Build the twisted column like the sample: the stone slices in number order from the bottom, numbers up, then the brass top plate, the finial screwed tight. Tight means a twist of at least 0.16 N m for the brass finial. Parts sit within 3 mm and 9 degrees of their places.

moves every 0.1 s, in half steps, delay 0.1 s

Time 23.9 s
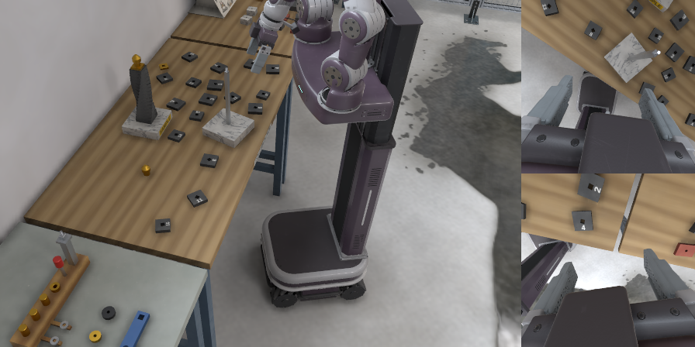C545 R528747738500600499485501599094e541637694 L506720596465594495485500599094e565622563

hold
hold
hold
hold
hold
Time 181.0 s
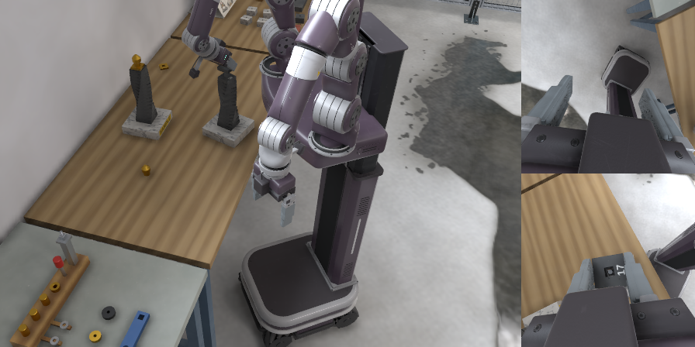C545 R481738618536574557585500447043e490632592 L516729452500600500438500579094e544624494

R503526500
R501526502
R501522502500500500517
R501512502
hold
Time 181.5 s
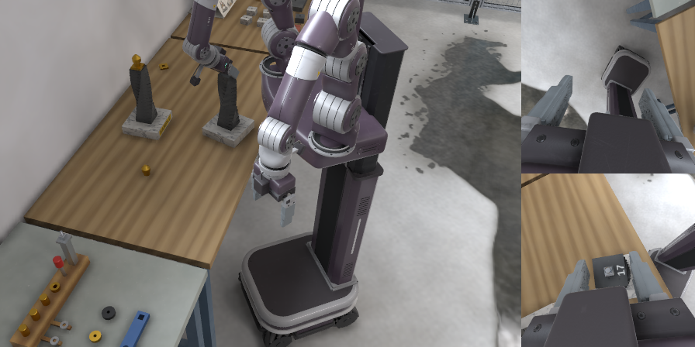C545 R481743618536574557585500447060e484636591 L516729452500600500438500579094e544624494

hold
hold
hold
hold
R492486486
R484468472
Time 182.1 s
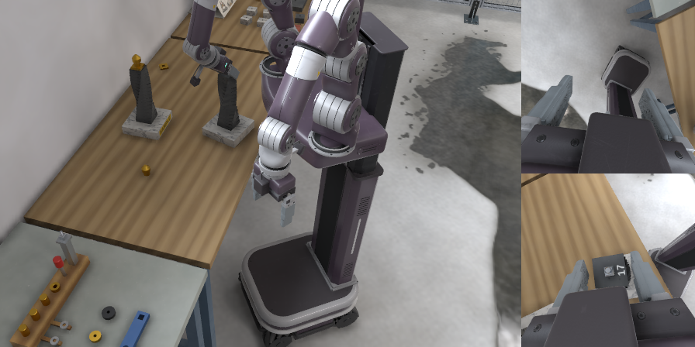C545 R480742617536574557585500447060e485635590 L516729452500600500438500579094e544624494

R486442478500498500500
R495420494
R509418513
R520430528
R518450524
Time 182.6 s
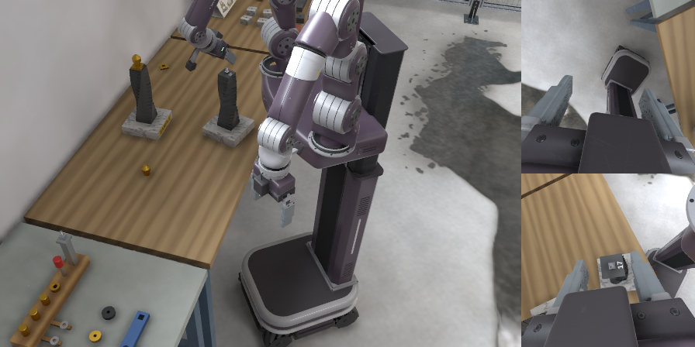C545 R480723616535574557586500448060e501626594 L516729452500600500438500579094e544624494

R509468513502502499500
R502482506
R500494503502502499500
hold
hold
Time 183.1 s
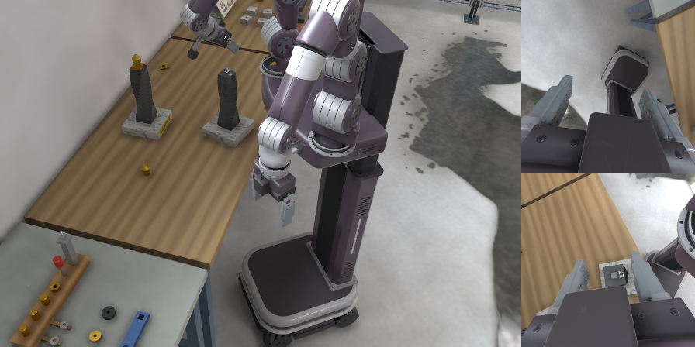C545 R481719618536574557585500447060e504624596 L516729452500600500438500579094e544624494

hold
R503498500
B498497503
B492488510
B485476519
B479464528
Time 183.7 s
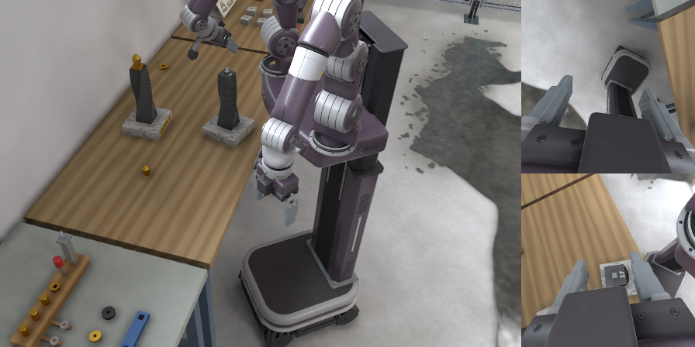C545 R480718620534573559586500450060e505624601 L521730455500600501436499577094e548624500

B474456535
B471453538
R500500503 B472454537
B475458533
B480467526
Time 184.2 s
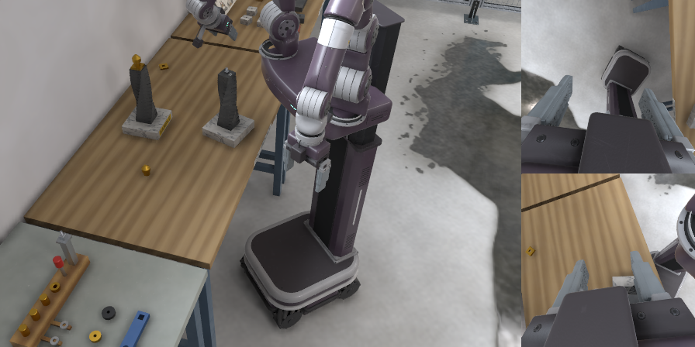C545 R477719641526574562592500462060e504624622 L540729483499600500426500567094e560624528

B487479517
B494491508
hold
hold
hold
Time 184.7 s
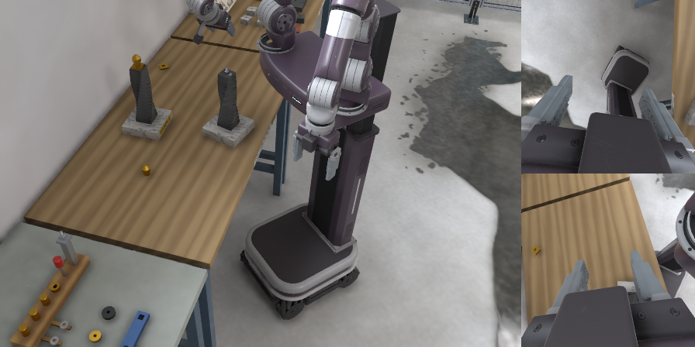C545 R476719643524574563594500465060e503624627 L543730487500600500424499565094e562624534

hold
hold
hold
hold
hold
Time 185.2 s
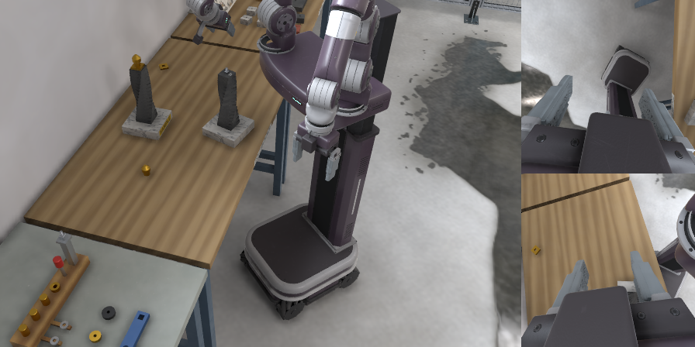C545 R476719644524574563594500465060e503624627 L543729488500600500424500565094e562624534

R489512513500502500500
R475530530500506500500
R458548550500508500500
R442566567500510500494
R435574574501512502500
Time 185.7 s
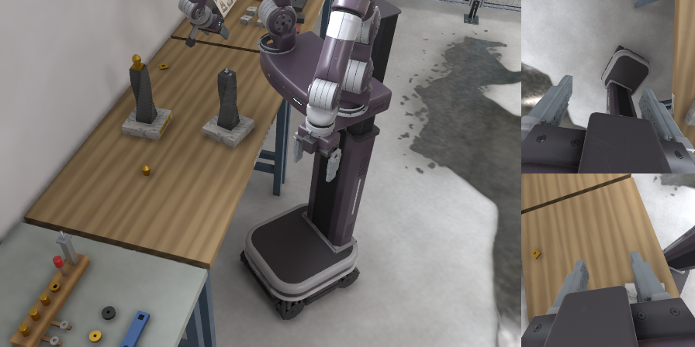C545 R467729653529574561591499458055e488630627 L543729488500600500424499565094e562624534

R433576575500510503500
R435576577500506503500
R435576577
R433576578500494503500
R430576578500488503500
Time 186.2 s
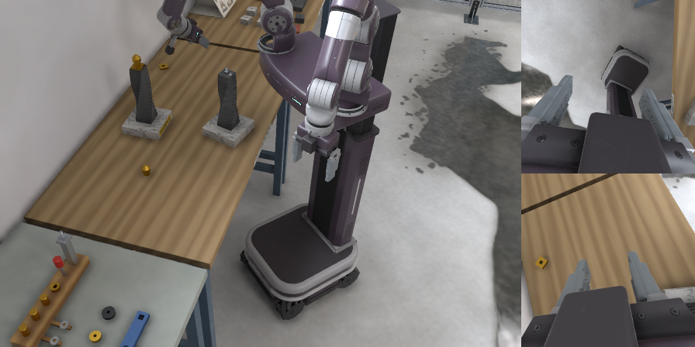C545 R448751674532574559588499453054e464648638 L543729488500600500424500565094e562624534

R429578579501478504500
R429578579501470504500
R427576577501460502500
R426576578502452503500
R425578577501446504500
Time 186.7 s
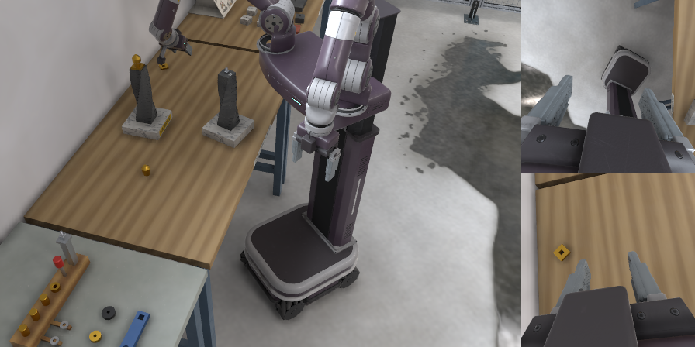C545 R428773696514574566598499481054e452669650 L543729488500600500424500565094e562624534

R425576574500442503500
R428574572500442503500
R433570568500448503500
R445562557500458503500
R458550545500468503500
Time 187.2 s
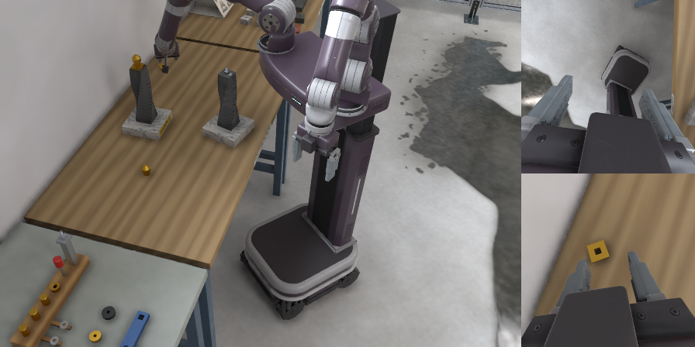C545 R408795716481575564595499530054e451690664 L543729488500600500424500565094e562624534

R473534532500478503500
R485520521502486503500
R494508509
R498500501
R500496500498498501500
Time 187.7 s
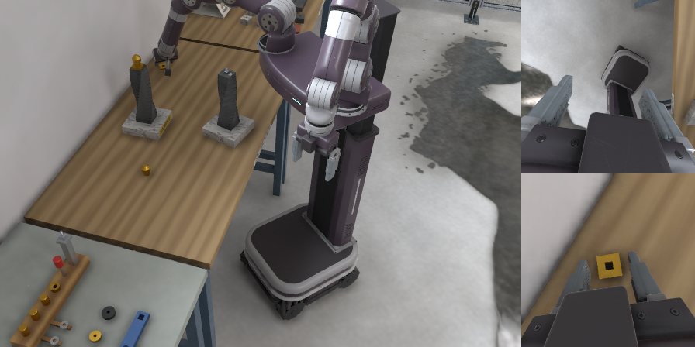C545 R405800720475574562593500538054e452697668 L543729488500600500424500565094e562624534

hold
hold
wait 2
R502496499
R503496498
hold
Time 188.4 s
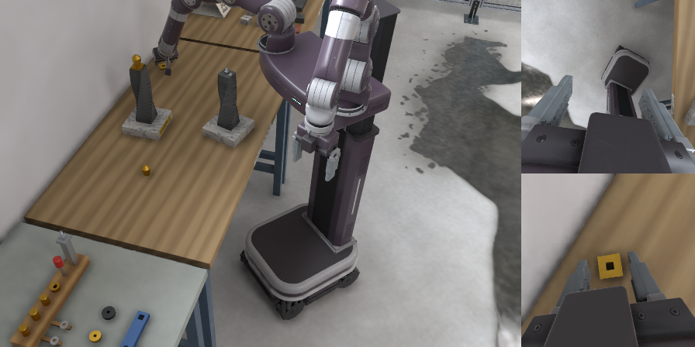C545 R405799720474575562592500538054e452697668 L543729488500600500424500565094e562624534

hold
hold
R499514508500502500500
R496530515
R497524512
R499508506
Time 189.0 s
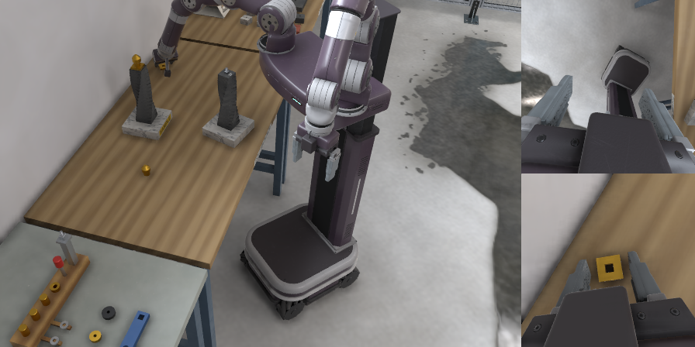C545 R404804722475575562593500538054e452702669 L543729488500600500424500565094e562624534

R501500502
hold
hold
R502498499500500500472
hold
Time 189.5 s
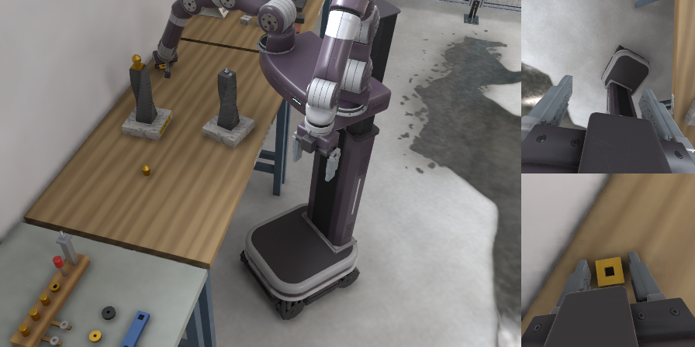C545 R404804722475575562593500538053e452703669 L543729488500600500424500565094e562624534

hold
hold
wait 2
R503474498
R506448491501502502500
R519430462500506500500
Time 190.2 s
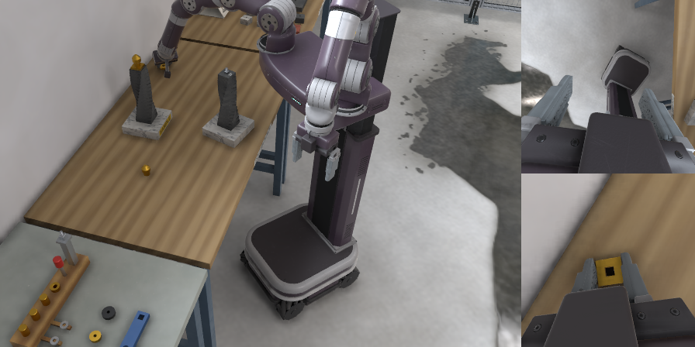C545 R404799722475574562593500537036e452698669 L543729488500600500424500565094e562624534

R532420428500510500500
R539418407500512500500
R543426400500514497500
R544430397500516497500
R544432397499514498500
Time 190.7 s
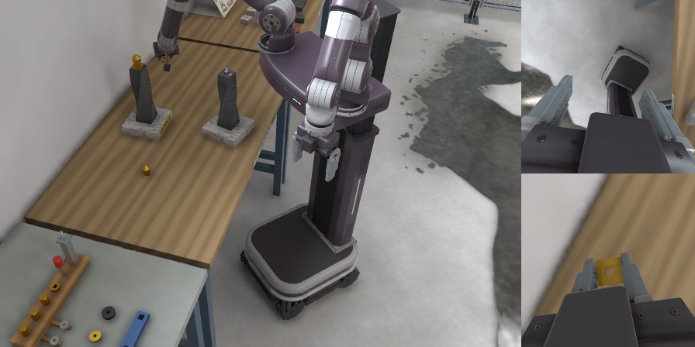C545 R412781700480574564596501529036e453673652 L543729488500600500424500565094e562624534

R547432397499512498500
R548430399502512499500
R549430398
R552432401499504498500
R557430405499498498500
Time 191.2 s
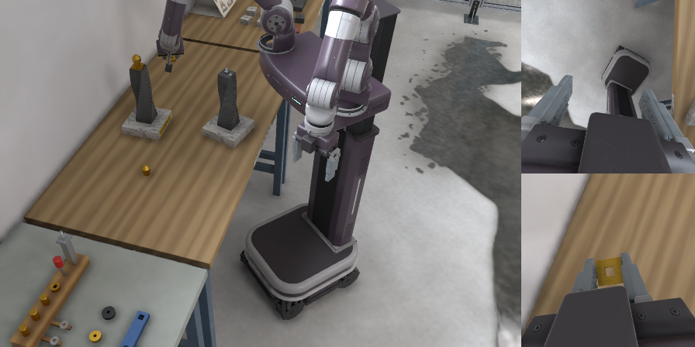C545 R425762672485574566598501521036e462653632 L543729488500600500424500565094e562624534

R561430407499492498500
R564432412499484498500
R568434414500476497500
R575434419500464497500
R581434424499456498500
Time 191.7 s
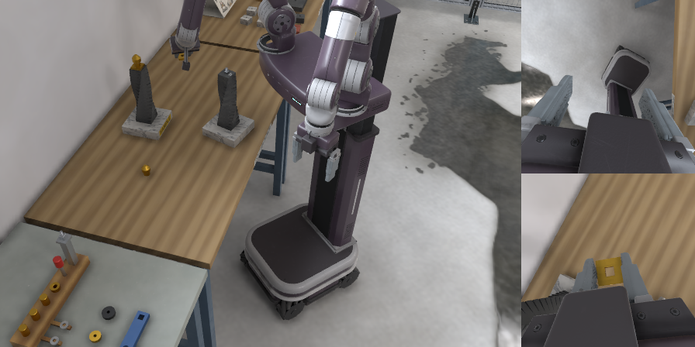C545 R442743646474574562593501537036e486635620 L543729488500600500424500565094e562624534

R584436429499448498500
R587442432500444497500
R588458434500448497500
R585478436500456497500
R572506446500468497500
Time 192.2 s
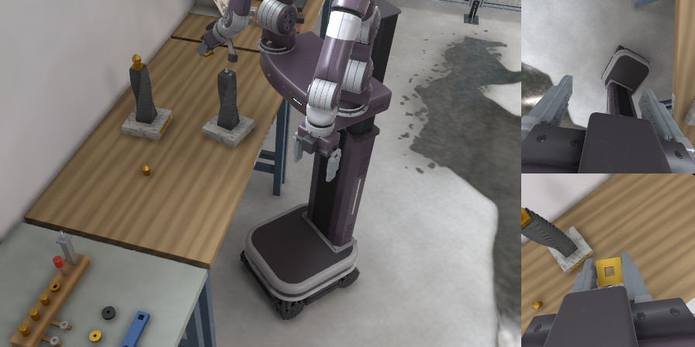C545 R468727624446573541561501579036e516624627 L544729488500600500424500565094e562624534

R556526457499480496500
R538526470499488496500
R526516481499494498500
R514508492
R504502499499498498500
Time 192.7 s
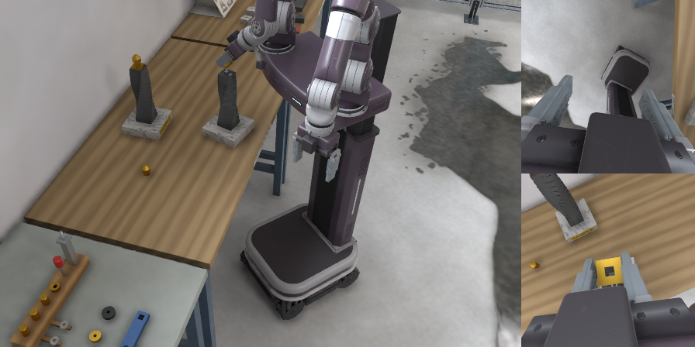C545 R477732617442574535552500586036e517625621 L543730487500600500424500565094e562624534

hold
hold
hold
hold
R500500503
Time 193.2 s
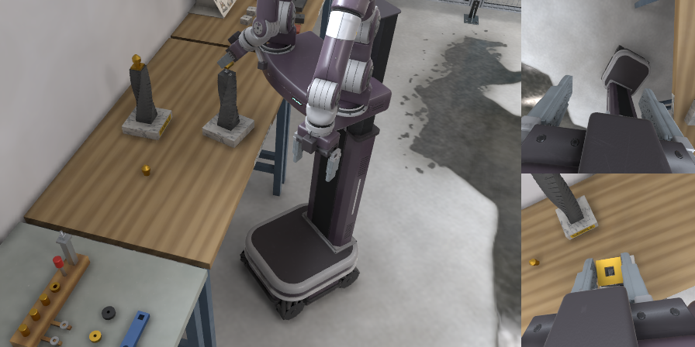C545 R477732617442574534551500586036e517625622 L543729488500600500424500565094e562624534

R500502503
hold
hold
hold
R501508502
R501516502501502502500
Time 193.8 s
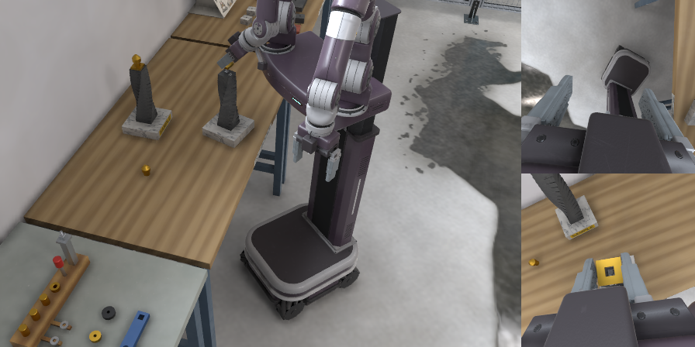C545 R477733617442574534551500586036e517626620 L543729488500600500424500565094e562624534

R501520502e495514476
R501522502e495516484 Le502502503
R501522502
R501520502499500498516
R501512502
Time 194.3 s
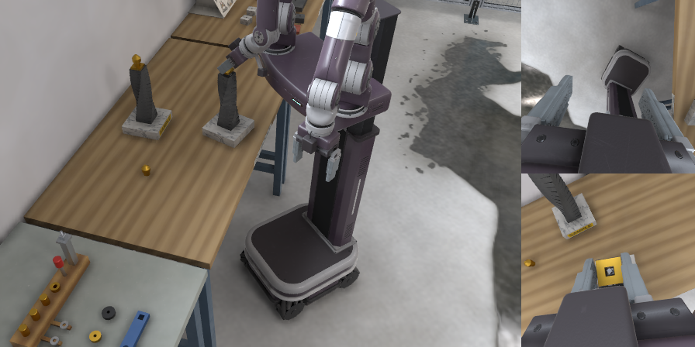C545 R477739617442574535552500585036e515630614 L543729488500600500424500565094e563624535

hold
hold
R500498503
hold
hold
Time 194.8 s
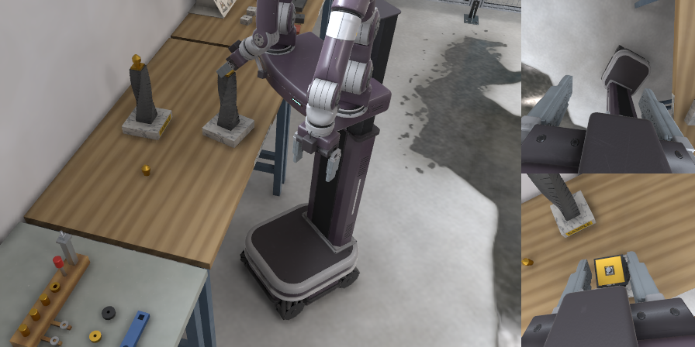C545 R477740617443574535552500586052e515630614 L543729488500600500424500565094e563624535

R500478500
R499458498498498501500
R492448481496496501500
R482446458491492501500
R472468427484486502500
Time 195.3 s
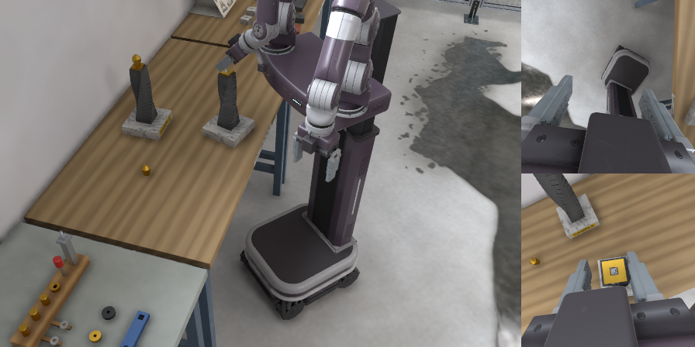C545 R476731613442575531550502587052e518624625 L543729488500600500424500565094e563624535

R462492397481480501500
R458502384478478501500
R457504383477476499500
R461504385477474499500
R462504387477474499500
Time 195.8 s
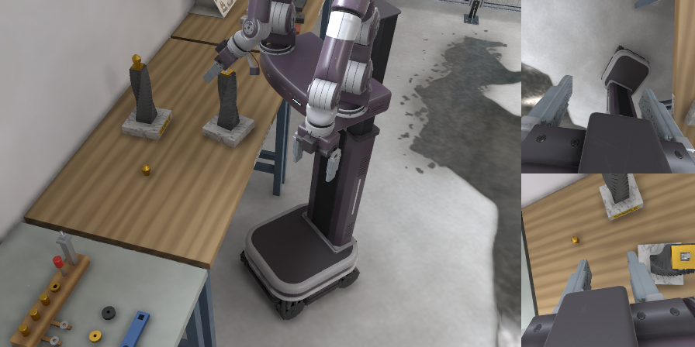C545 R466729584439579506533519593052e514626616 L543730487500600500424500565094e563624535

R461504385478472496500
R461504385479470495500
R462506387480468497500
R462510387482468496500
R462514389484464492500
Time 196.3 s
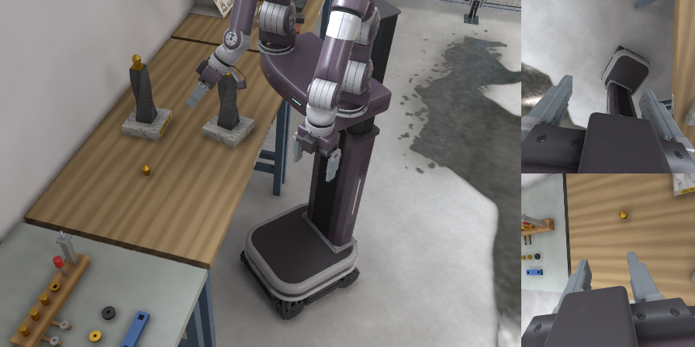C545 R454733549446580474507536593052e505632604 L543729488500600500424500565094e563624535

R459520392487460492500
R456530401490456490500
R454538412495454489500
R457540440500460490500
R462540468504468492500
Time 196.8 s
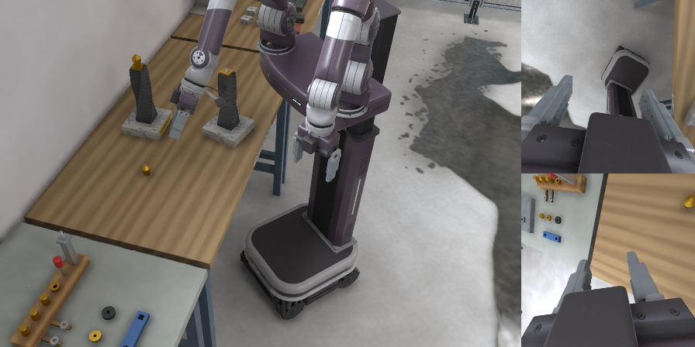C545 R443742526466582454478541588052e488643590 L543730487500600500424500565094e563624535

R464542481507472493500
R460552497513470491500
R451570521522468489500
R442582547527470490500
R441582565530474491500
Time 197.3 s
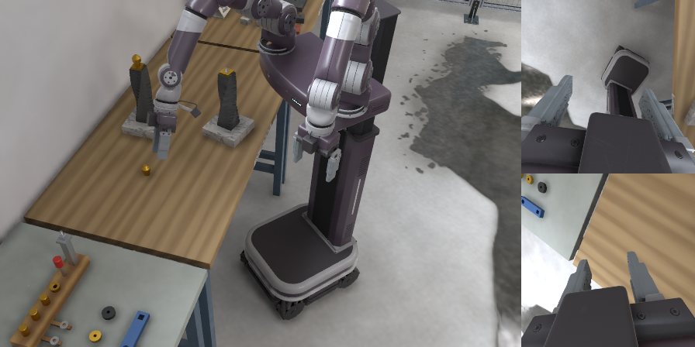C545 R430761527490592462454530584052e472660586 L543730487500600500424500565094e563624535

R445574577531480492500
R447568587534484495500
R452560594535488497500
R453556598535490497500
R463558581529494499500
